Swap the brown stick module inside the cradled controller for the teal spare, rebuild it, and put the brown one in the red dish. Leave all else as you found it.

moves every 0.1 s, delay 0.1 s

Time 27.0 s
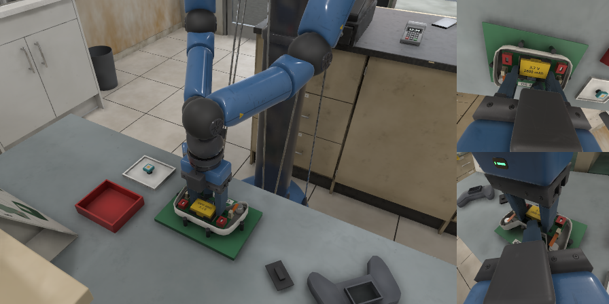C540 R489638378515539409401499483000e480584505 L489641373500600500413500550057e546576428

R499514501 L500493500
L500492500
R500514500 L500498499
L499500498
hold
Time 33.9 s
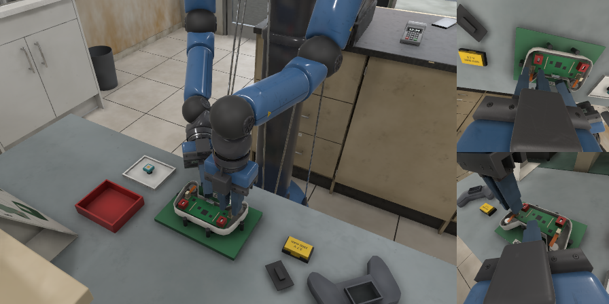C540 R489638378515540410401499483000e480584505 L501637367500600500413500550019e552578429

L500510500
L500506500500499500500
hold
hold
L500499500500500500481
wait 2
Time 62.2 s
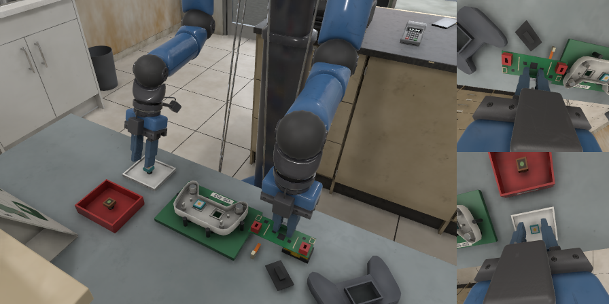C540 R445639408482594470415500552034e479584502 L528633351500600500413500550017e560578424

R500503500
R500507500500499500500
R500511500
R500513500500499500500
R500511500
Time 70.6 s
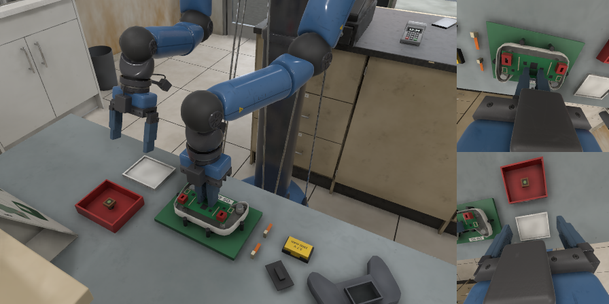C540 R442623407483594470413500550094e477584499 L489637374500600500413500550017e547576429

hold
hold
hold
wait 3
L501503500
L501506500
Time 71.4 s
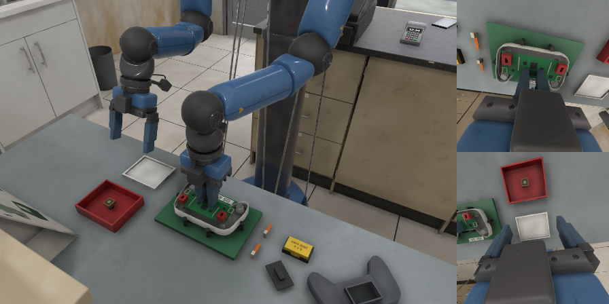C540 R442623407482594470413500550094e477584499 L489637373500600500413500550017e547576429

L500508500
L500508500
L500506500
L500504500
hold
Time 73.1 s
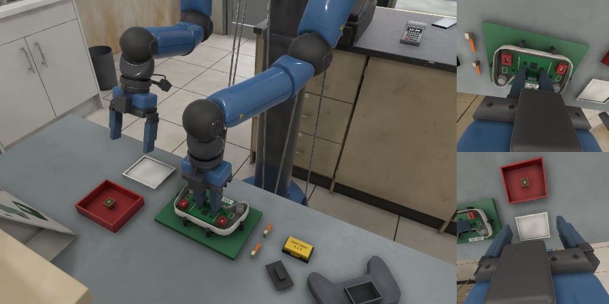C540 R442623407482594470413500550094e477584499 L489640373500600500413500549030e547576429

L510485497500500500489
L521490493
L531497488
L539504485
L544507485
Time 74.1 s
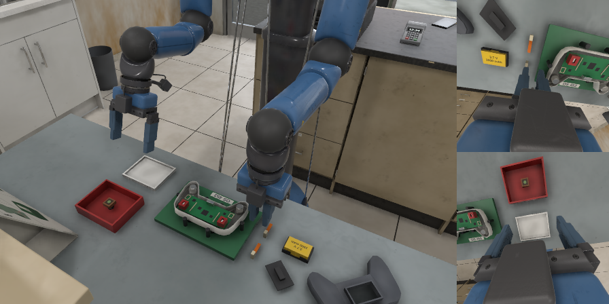C540 R442623407482594470413500550094e477584499 L518640362500600500413499549019e559580431

L503509499
L500504500
hold
L500500500500501500500
hold
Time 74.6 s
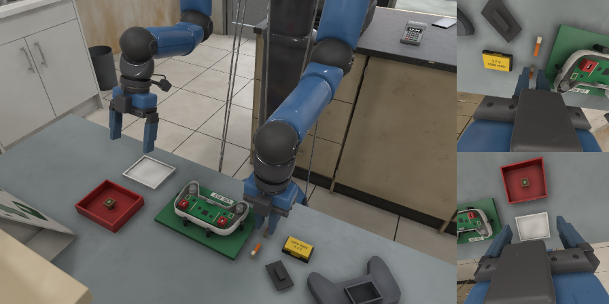C540 R442623407482594470413500550094e477584499 L520645361500600500413500549019e560580431

hold
L500505499
L499511498500501500500
L499513498
L500510500
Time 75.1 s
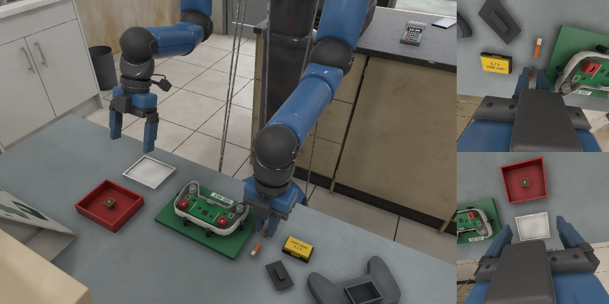C540 R442623407482594470413500550094e477584499 L520648361500600500414500551019e559580429

L501505500
hold
L500500500
L500500501500500500481
hold
hold
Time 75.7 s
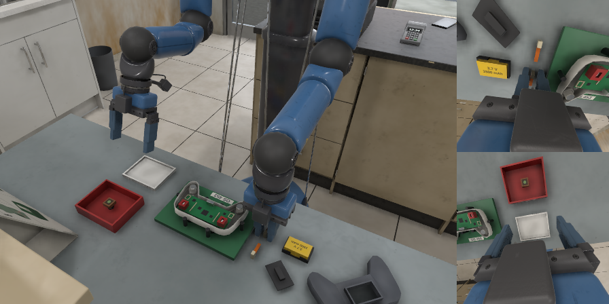C540 R442623407482594470413500550094e477584499 L520650361500600500414500551019e559580429

hold
hold
hold
hold
hold
L500493500
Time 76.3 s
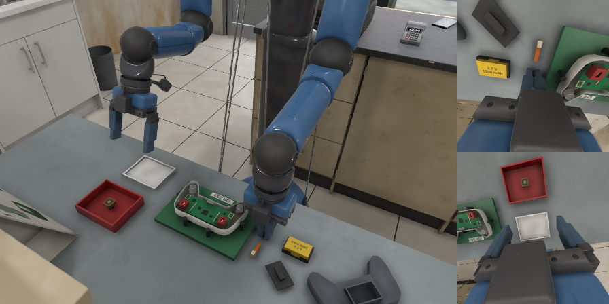C540 R442623407482594470413500550094e477584499 L520650361500600500414500551006e559580429

L500484500
L500473500
L498466501
L491468504
L481476508
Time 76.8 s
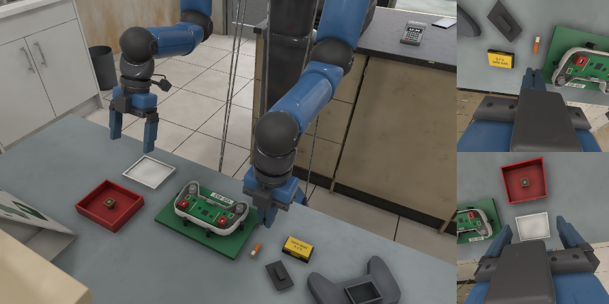C540 R442623407482594470413500550094e477584499 L520638361500600500414500551006e560580430

L467486514
L455494519500499500500
L450499522
L449500523
L450501523
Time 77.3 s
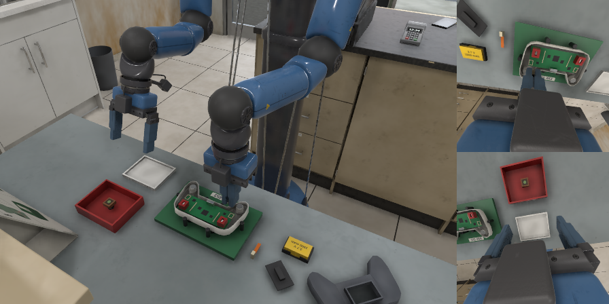C540 R442623407482594470413500550094e477584499 L496633372501600500413501550006e550578430

L452501521
L461504517
L471507513500499500500
L483509507
L494509503
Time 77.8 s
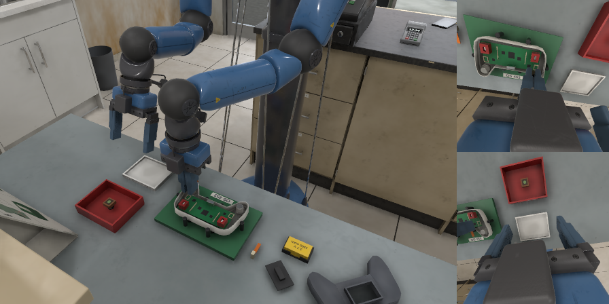C540 R442623407482594470413500550094e477584499 L477635381501600500413501549006e541575429

L500506501
L501502500
hold
hold
hold
hold
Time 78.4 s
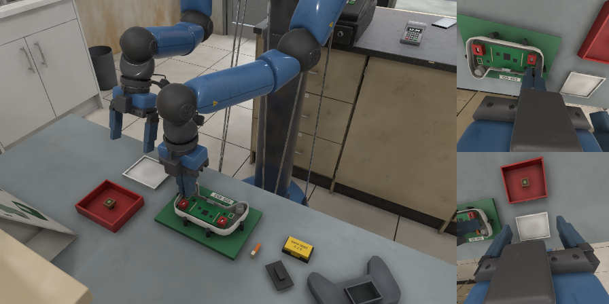C540 R442623407482594470413500550094e477584499 L477637381500600500413500549006e540574429

hold
L500503500
L500506500501501500500
L500506501
L500504500
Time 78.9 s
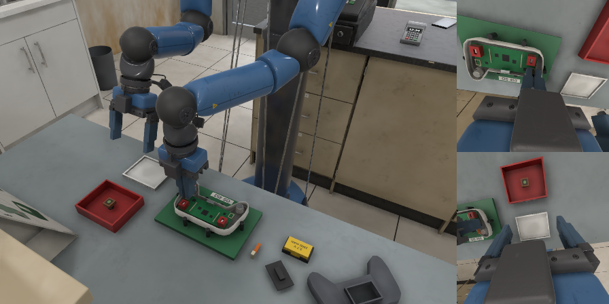C540 R442623407482594470413500550094e477584499 L477639381501600501413500550006e540574429

L500505500
L500506500
L500508501
L501510501
hold
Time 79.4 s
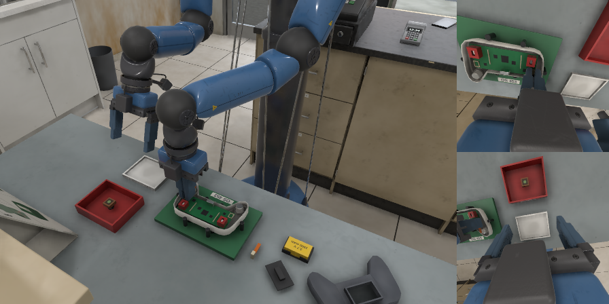C540 R442623407482594470413500550094e477584499 L477640381500600501413500550006e539573428

hold
L501506500
L501503500
L501501500
L500499500499500500513
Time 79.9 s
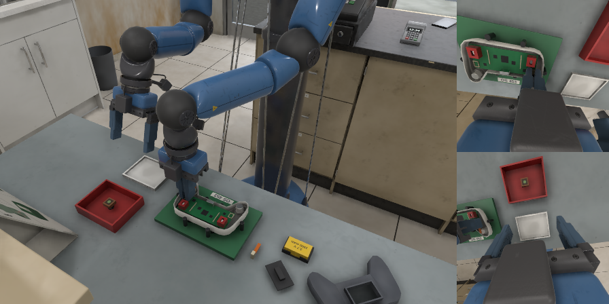C540 R442623407482594470413500550094e477584499 L477640381500600501413500550006e540574428

hold
R500499500
L501499501
hold
hold
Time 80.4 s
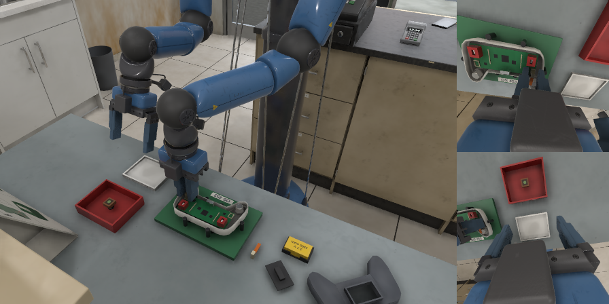C540 R442623407482594470413500550094e477584499 L477640381500600500413500550019e540574429

hold
L500494500
L501488499
L504485496
L510485492
L520491483
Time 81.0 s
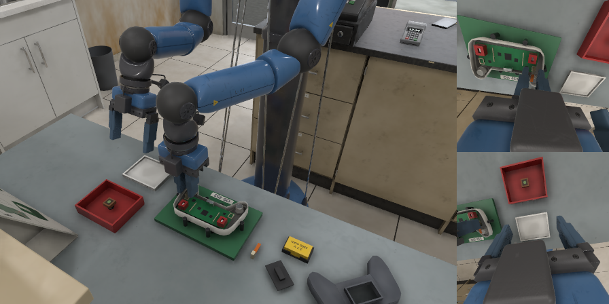C540 R442623407482594470413500550094e477584499 L477636380500600500413500550019e541574429

L530498474
L536503469
L538505467
L538506467500500500500
L538505468
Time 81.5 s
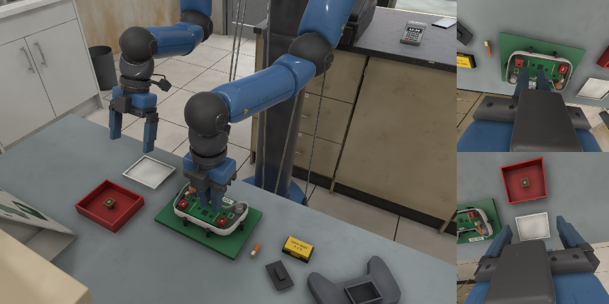C540 R442623407482594470413500550094e477584499 L495635364500600500413500550019e548575424

L536506469
L533509472
L524514479
L515517487
L508515494
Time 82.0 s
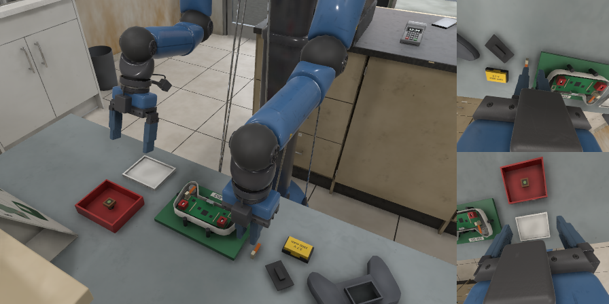C540 R442623407482594470413500550094e477584499 L511640350500600501413500550019e552574418

L503511498
hold
L499501500
hold
hold
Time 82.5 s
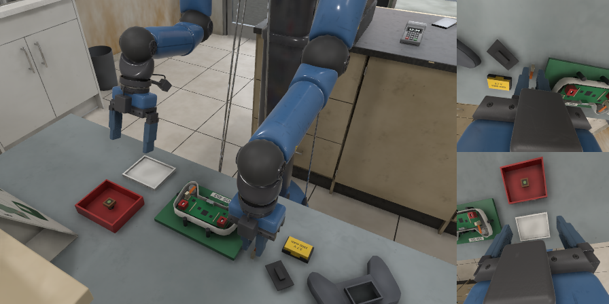C540 R442623407482594470413500550094e477584499 L513645348500600500413500550019e552573417

hold
L499505499
L499511498
L499512498
L500510499
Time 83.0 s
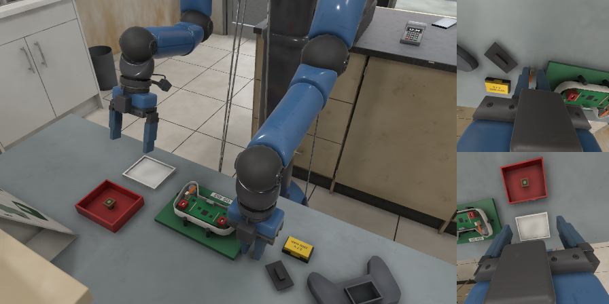C540 R442623407482594470413500550094e477584499 L512648348500600500413500550019e551573416

L500506500
hold
hold
L500500500500500500481
hold
L500499500
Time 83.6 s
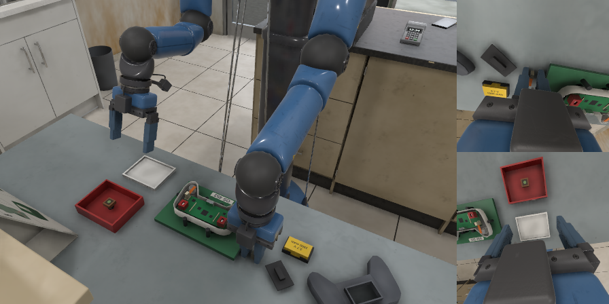C540 R442623407482594470413500550094e477584499 L512650347500600500413500550013e551572415

hold
hold
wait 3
L500493500
L500485500
L500474501
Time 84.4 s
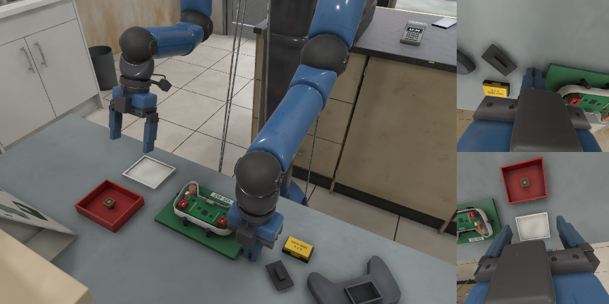C540 R442623407482594470413500550094e477584499 L512648347500600500413500550006e551573415

L499466502
L496468508
L491476516
L483486528
L478495536
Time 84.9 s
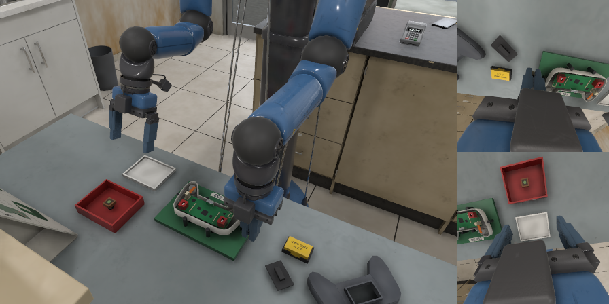C540 R442623407482594470413500550094e477584499 L510633352500600500413500550006e552575421

L479503534
L484508526
L491510515
L497510506
L499507501
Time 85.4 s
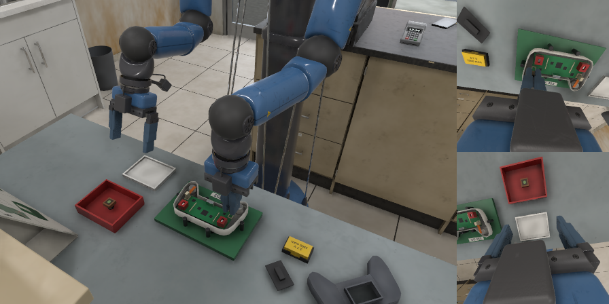C540 R442623407482594470413500550094e477584499 L501636366501600500413500550006e552578428

hold
hold
hold
hold
hold
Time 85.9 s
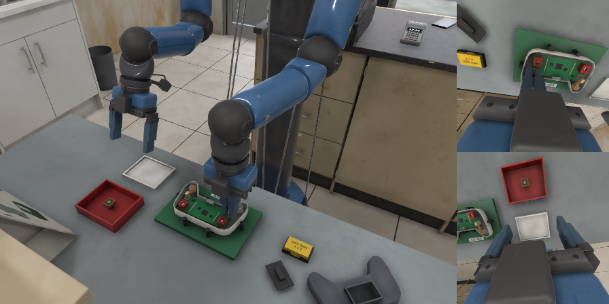C540 R442623407482594470413500550094e477584499 L501637366500600500413500550006e552578428

hold
L501502500500499500500
L500505501
L500506501
L500504500
L500505500
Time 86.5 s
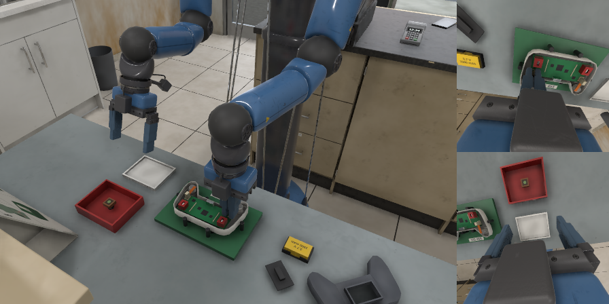C540 R442623407482594470413500550094e477584499 L501639367500600500413500549006e552578428

L500506500
L500506500
L500508500
L500509500
hold
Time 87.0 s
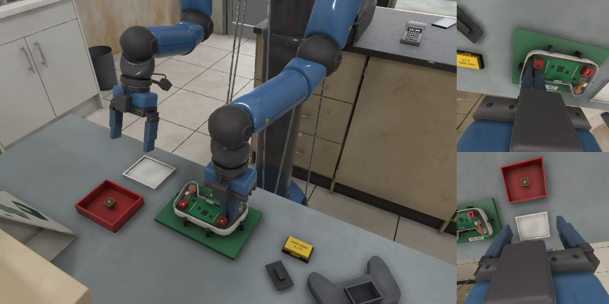C540 R442623407482594470413500550094e477584499 L501640366501600500413500549006e551577427

hold
L500505501
L500502501
L500499501
L500497500500499500513
hold
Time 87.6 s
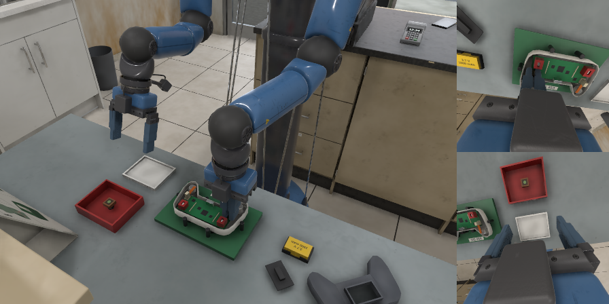C540 R442623407482594470413500550094e477584499 L501640366500600500413500549006e552578428

hold
hold
L500499500
hold
hold
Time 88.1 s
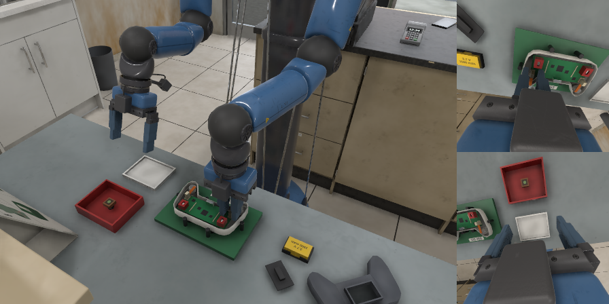C540 R442623407482594470413500550094e477584499 L501639366501600500413500549019e552578428

hold
L500494501
L501488501
L507485498
L515487496500501500540
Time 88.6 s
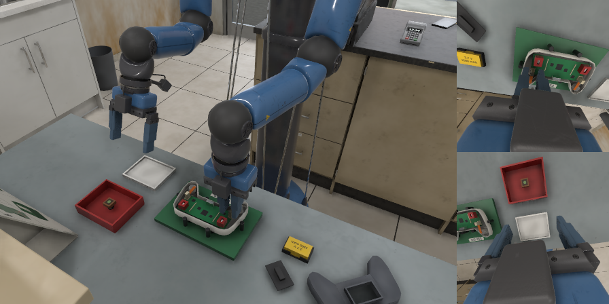C540 R442623407482594470413500550094e477584499 L501637367500600500413500549019e552578428

L528493492500501500540
L540500488500500500540
L547505487500500500540
L549506486500501500536
L548507487
